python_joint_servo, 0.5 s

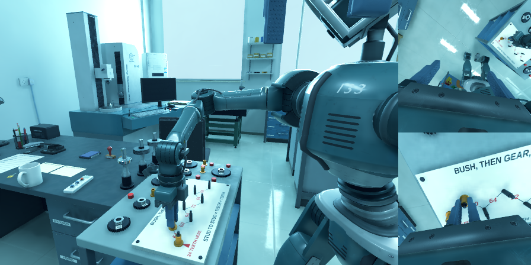R joints 86 30 -108 94 -95 70 -89, 461 -116 39, 0 1 -100, -43 -90 0, 15. L joints -11 141 46 96 144 -104 40, 341 239 492, 0 0 -100, 0 -100 0, 110. Torso joints 417. Base. Camera 462 427 445, -14 -96 -26, -99 14 0
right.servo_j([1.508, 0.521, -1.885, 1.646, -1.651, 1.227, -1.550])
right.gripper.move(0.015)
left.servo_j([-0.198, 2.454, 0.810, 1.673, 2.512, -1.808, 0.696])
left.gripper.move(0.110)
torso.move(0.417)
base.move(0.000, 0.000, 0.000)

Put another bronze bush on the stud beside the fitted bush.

right.servo_j([1.508, 0.518, -1.885, 1.642, -1.650, 1.227, -1.551])
right.gripper.move(0.025)
